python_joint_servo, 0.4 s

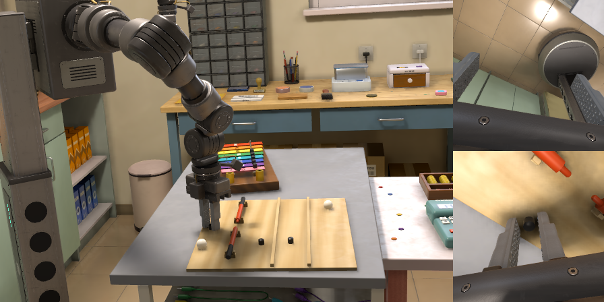R joints 72 90 -123 118 -43 -21 -88, 220 -535 822, 0 -1 -100, 28 -96 1, 23. L joints 129 38 -124 109 -73 26 136, 498 308 1156, 0 0 -100, -34 -94 0, 110. Torso joints 811. Base. Camera -386 -1871 1413, 43 86 -27, 89 -46 -7
right.servo_j([1.262, 1.573, -2.144, 2.054, -0.753, -0.375, -1.535])
right.gripper.move(0.023)
left.servo_j([2.259, 0.663, -2.167, 1.908, -1.268, 0.451, 2.379])
left.gripper.move(0.110)
torso.move(0.811)
base.move(0.000, 0.000, 0.000)

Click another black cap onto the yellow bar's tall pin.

right.servo_j([1.261, 1.576, -2.143, 2.048, -0.746, -0.362, -1.544])
right.gripper.move(0.000)
